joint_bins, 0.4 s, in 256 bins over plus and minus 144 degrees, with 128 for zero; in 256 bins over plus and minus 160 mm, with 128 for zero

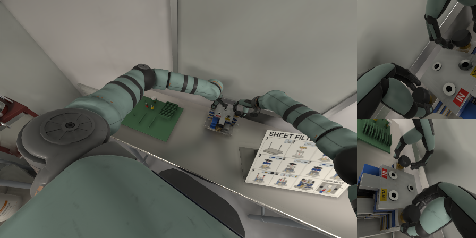R joints 74 23 -78 51 108 -48 -9, 591 -14 158, 0 -2 -100, 54 84 -2, 39, tips 13 14 105, 18 65 106, 3 65 106. L joints 69 40 -79 83 62 -66 87, 572 117 158, 0 -1 -100, -100 6 0, 39, tips 13 -13 105, 18 -65 105, 3 -65 105. Torso joints 440. Base. Head 33 54. Camera 57 40 674, 50 32 -81, 54 -84 0

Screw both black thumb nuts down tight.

128 122 136 115 138 116 107 40 128 133 128 128 123 128 128 124 128 128 125 129 126 129 116 144 73 128 125 128 128 133 128 128 134 128 128 128 128 128 128 128
